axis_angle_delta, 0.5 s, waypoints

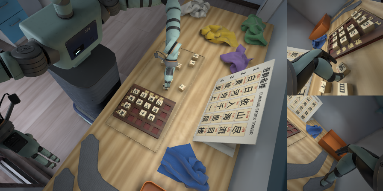R 418 -424 1084, 0 0 -100, 100 -1 0, 81, tips 13 -10 103, 18 89 104, 3 90 105. L 524 142 813, 0 1 -100, -53 85 0, 22, tips 13 -15 104, 13 -64 105, 5 -36 62. Base. Camera 710 -331 1580, -28 39 -87, 82 57 -1

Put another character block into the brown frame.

right rotation: -0.24 0.97 0.04 0.1; thumb: 0.0 0.0 0.0; index: 0.0 0.0 0.0; middle: 0.0 0.0 0.0
left position: 0.0 -0.1 -1.7; rotation: -0.70 -0.69 -0.19 0.1; gripper: 2.3; thumb: 0.0 0.0 0.0; index: 0.0 0.0 0.0; middle: 0.0 0.0 0.0
base: 0.0 0.0 0.0
